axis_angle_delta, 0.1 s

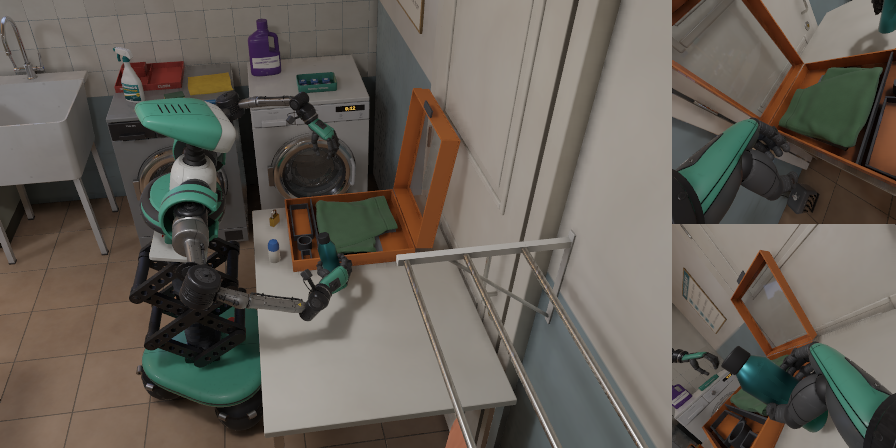R 487 -281 137, -10 98 -20, 97 14 19, 50, tips 16 13 124, 21 78 125, 4 78 125, -13 78 122, -27 84 109. L 515 260 203, 0 -1 -100, -84 54 -1, 31, tips 15 -24 124, 21 -70 125, 4 -70 125, -12 -70 121, -28 -72 109. Base. Camera 370 -1726 1418, 7 78 -62, 99 -10 -1

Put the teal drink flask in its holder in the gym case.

right position: 2.2 0.0 0.3; rotation: -0.53 -0.78 -0.34 5.8; gripper: 3.5; thumb: 0.1 3.6 -0.9; index: -0.1 -2.0 -0.4; middle: 0.0 -1.1 -0.2; ring: 0.1 -0.6 -0.1
left position: 0.0 0.0 0.0; gripper: 3.1; thumb: 0.0 0.0 0.0; index: 0.0 0.0 0.0; middle: 0.0 0.0 0.0; ring: 0.0 0.0 0.0; little: 0.0 0.0 0.0
base: 0.0 0.0 0.0
